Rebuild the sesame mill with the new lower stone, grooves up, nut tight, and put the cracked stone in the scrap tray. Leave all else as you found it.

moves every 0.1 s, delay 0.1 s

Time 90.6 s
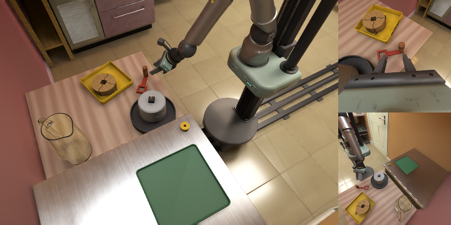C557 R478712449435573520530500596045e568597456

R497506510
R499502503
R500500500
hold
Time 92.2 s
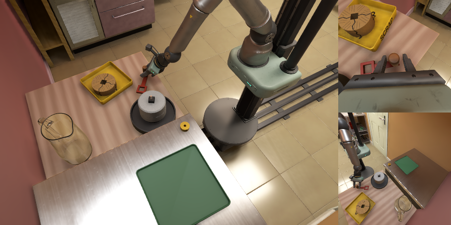C557 R464729459436574522532500595045e550609455

hold
R500500500500500499460
R500500500500500499460
R500500500500500500473
hold
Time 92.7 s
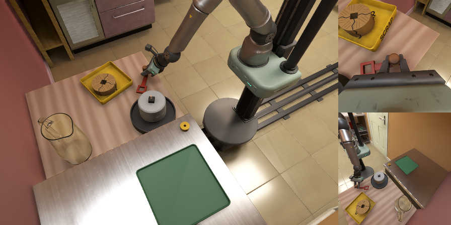C557 R464729459437574521532500595024e549609455

hold
hold
R500488498
R501475495
R503465489500499500500
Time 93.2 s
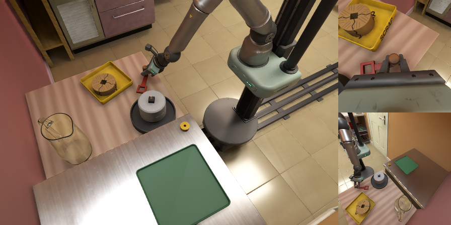C557 R464725459437574522532500595024e553606454

R504461483
R506458477499498501500
R507457473
R507458471500498500500
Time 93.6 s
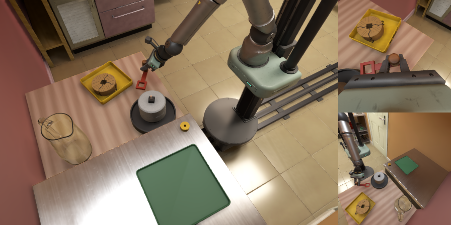C557 R467708450436574520530500595024e566598456

R508460469500497499500
R510462467500497500500
R513466464500497500500
R515475461499497500500
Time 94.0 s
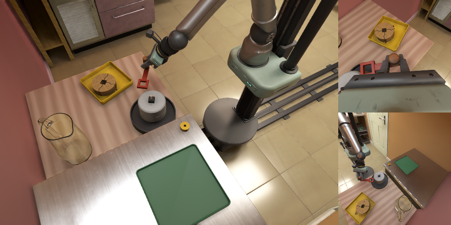C557 R470693438435574518527500596024e572594459

R516484462499497500500
R514492470500497500500
R511498479
R505501490
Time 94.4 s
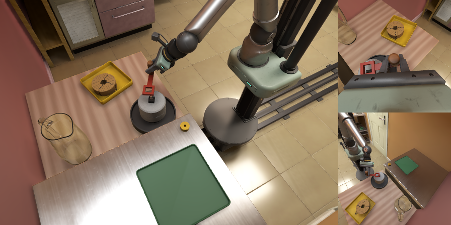C557 R477685421435574515522499598024e577593457

R502500496
hold
hold
R500508501499500500500
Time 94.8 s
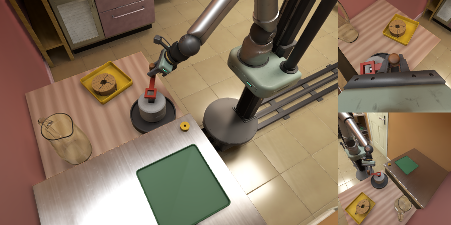C557 R478685420435574515522500598024e577593457

R501515501
R501516500
R501514500
R500513500
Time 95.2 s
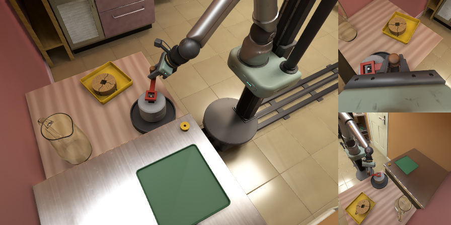C557 R478690420435574514522500598024e575594455

R500510500
R501509500
R500509500
R500506500
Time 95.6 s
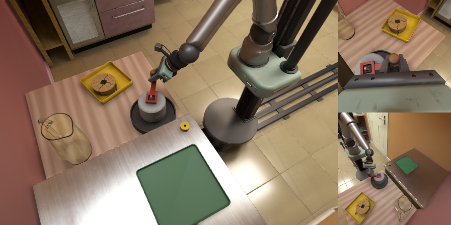C557 R478696420435574514522500598024e573596453

R500502500
hold
R500501501500500500500
hold
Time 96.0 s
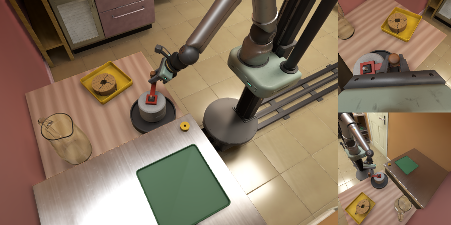C557 R478697420434574514522501598024e573596452

hold
R500500500500500500500
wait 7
R500500500500500500522
hold
hold
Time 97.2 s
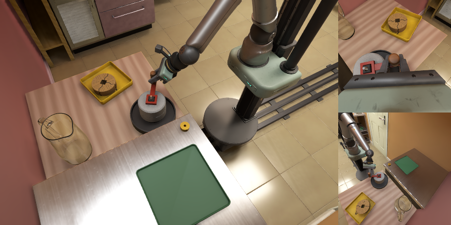C557 R478697420434574514522501598039e573596452

hold
R502498500
R509491498
R516483496
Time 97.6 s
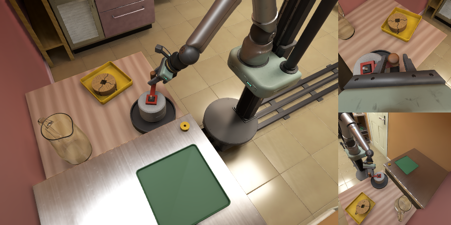C557 R479696420434574514522501598046e575595453

R522480491500500498500
R525482484500500494503
R526489473499500490500
R526497464497499486500
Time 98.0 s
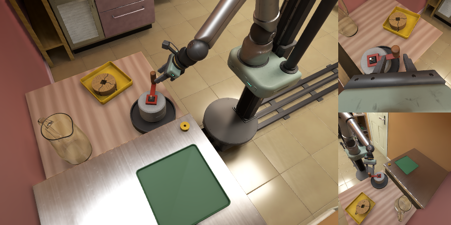C557 R489688414439578514522500598049e580592456

R525502459497499484500
R524504457497499483500
R524505455496499482500
R523505454496499482500
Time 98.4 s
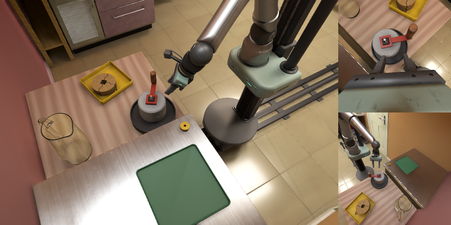C557 R498688398456589509520500598049e577594453

R522505453496499483500
R520505452496500483500
R518504454497500483500
R515503457497499485500
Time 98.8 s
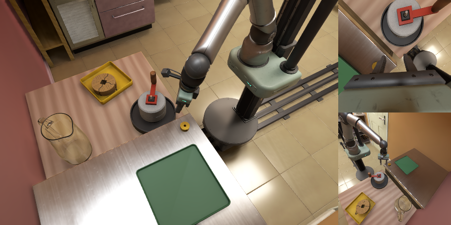C557 R509691375484599503520500598049e564604442

R511502467497499489500
R507502479498500493500
R503501490499500496500
hold
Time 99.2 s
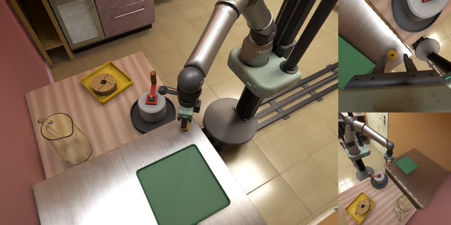C557 R513692362500600500519500598049e559610437

hold
hold
R500510499
R500520499501500501500
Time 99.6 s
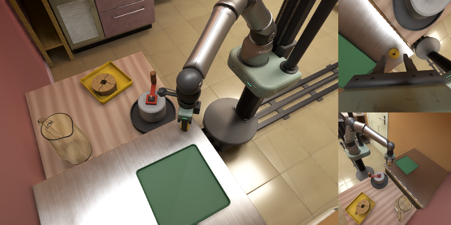C557 R513692362500600499519501598049e558610437

R500522499
R500518499
R499511500
R500505500
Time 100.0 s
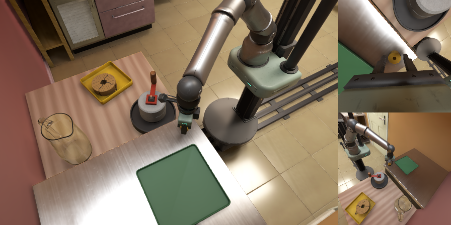C557 R513700361499600500519500598049e557613435

hold
hold
R500500500500500500460
R500500500500500500460
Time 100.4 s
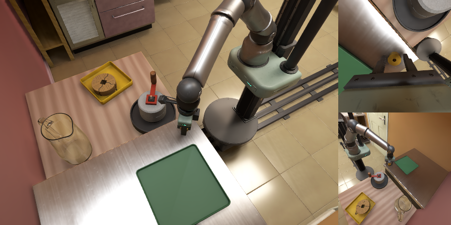C557 R513701361499600500519500598049e557613435

R500500500500500500460
R500500500500500500490
R500500500500500500490
R500500500500500500490
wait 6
R497489502500499500500
R493480507500497500500
